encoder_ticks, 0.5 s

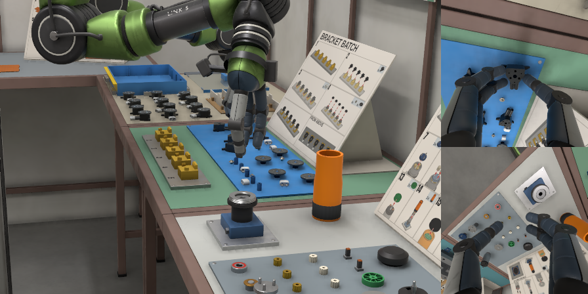R joints 29 -7 115 -42 -107 -99, 333 -441 993, 0 0 -100, 55 84 0, 38, tips 0 -28 145, 12 27 147, -12 27 147. L joints 17 9 70 11 -40 162, 562 350 829, 0 1 -100, 100 9 0, 26, tips 0 22 145, 12 -23 146, -12 -18 146. Torso joints 778. Base. Camera 13 -1514 1311, 24 93 -28, 97 -25 2
2378,1974,3360,1570,832,920,38,0,-28,145,12,27,147,-12,27,147,2236,2155,2840,2174,1594,3896,26,0,22,145,12,-23,146,-12,-18,146,778,0,0,2048

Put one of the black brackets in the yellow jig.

2378,1974,3360,1570,832,920,38,0,-28,146,12,27,147,-12,27,147,2238,2135,2907,2186,1543,3874,5,0,11,141,12,-12,143,-12,-11,144,778,0,0,2048
